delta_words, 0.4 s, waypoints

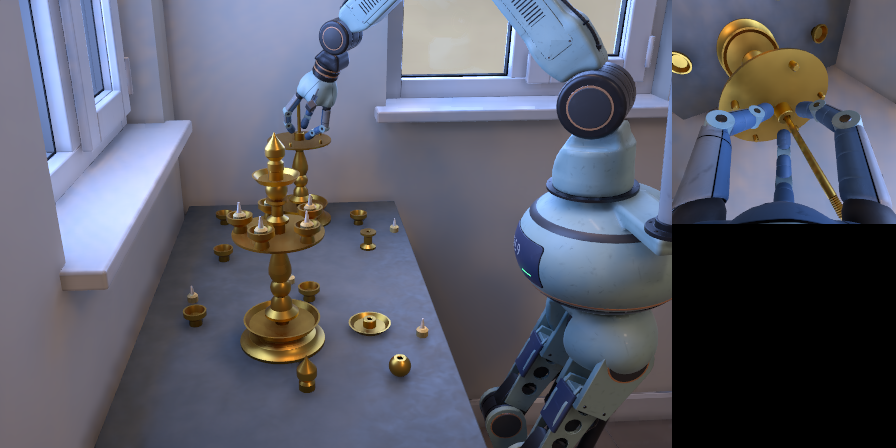R -82 412 1547, -36 89 29, -70 -46 54, 33, tips 0 -22 146, 21 12 146, -23 13 147. Base. Camera 648, 0 39 92, 100 1 0

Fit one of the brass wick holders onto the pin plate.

R right 3 up 12 near 7 tipaway 0 open 4t500495500i503502500m499501499
